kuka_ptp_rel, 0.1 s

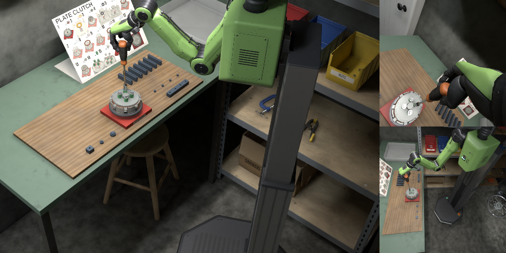R joints 21 10 117 -102 9, 533 -231 1163, -1 -7 -100, 98 -19 0, 16, tips 4 28 123, 26 59 124, 6 59 126, -10 43 56. Torso joints 928. Base. Camera -7 1325 2317, 12 -72 -69, -98 -20 4

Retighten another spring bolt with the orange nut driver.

GRIP(1.5)
SET_thumb({thumb_x 1.1, thumb_y -2.2, thumb_z 3.2})
SET_middle({middle_x 0.4, middle_y 3.0, middle_z 2.0})
